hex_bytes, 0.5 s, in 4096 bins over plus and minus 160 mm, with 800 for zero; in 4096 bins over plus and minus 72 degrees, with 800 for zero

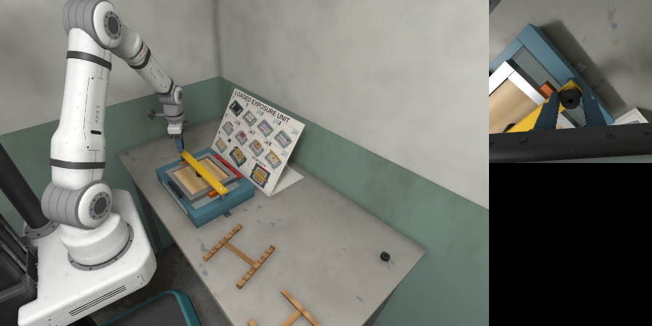R -265 613 908, 0 100 0, -4 0 100, 31. Base. Camera 735, -1 61 79, 100 1 0

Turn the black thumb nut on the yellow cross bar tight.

7FD7FD7FE7FA80719BB6B800800800
